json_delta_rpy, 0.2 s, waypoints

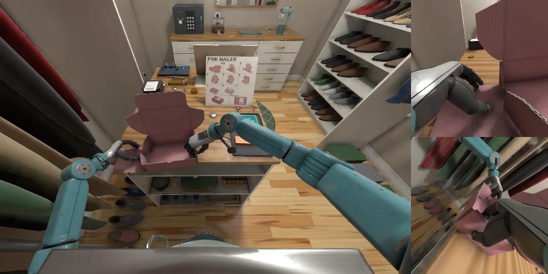R 466 40 46, 9 16 -98, -9 98 15, 12, tips 16 37 122, 21 63 124, 5 65 124. L 486 318 21, 32 -57 -76, -93 -34 -13, 46, tips 15 -17 124, 21 -78 126, 5 -77 125. Base. Head 0 50. Camera 126 -2 553, 64 0 -77, 0 -100 0

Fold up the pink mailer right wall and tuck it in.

{"right": {"position": {"x": 0.9, "y": 1.6, "z": 1.6}, "rotation": {"roll": 1.8, "pitch": 0.6, "yaw": 0.1}, "grip": 0.00, "thumb": {"thumb_x": 1.0, "thumb_y": 13.9, "thumb_z": -4.5}, "index": {"index_x": -0.6, "index_y": -11.8, "index_z": -3.4}, "middle": {"middle_x": 0.0, "middle_y": -3.7, "middle_z": -0.9}}, "left": {"position": {"x": -1.9, "y": 1.5, "z": -9.4}, "rotation": {"roll": 0.8, "pitch": 0.1, "yaw": -0.3}, "grip": 0.55, "thumb": {"thumb_x": -17.9, "thumb_y": 7.0, "thumb_z": -2.0}, "middle": {"middle_x": -0.6, "middle_y": 0.3, "middle_z": 0.6}}, "base": {"forward": 0.0, "left": -0.2, "turn_left": 0.0}, "head": {"pan": -0.1, "tilt": 0.0}}
